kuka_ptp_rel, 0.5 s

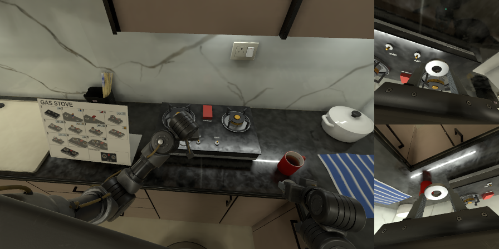R joints -8 7 -6 139 11 -97 -2, 420 -271 192, 56 0 -83, 0 100 0, 54. L joints 22 5 -30 106 -7 -105 51, 546 138 166, 40 11 -91, -27 96 0, 54. Torso joints 939. Base. Camera 125 19 772, 63 16 -76, 25 -97 0

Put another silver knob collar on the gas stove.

R: PTP_REL {A1 -0.02, A2 0.08, A3 -0.10, A4 0.09, A5 -0.36, A6 -0.04, A7 0.46}
R: GRIP(48.9)
L: PTP_REL {A1 8.43, A2 -6.19, A3 -3.11, A4 -17.67, A5 2.72, A6 3.20, A7 5.71}
L: GRIP(48.9)
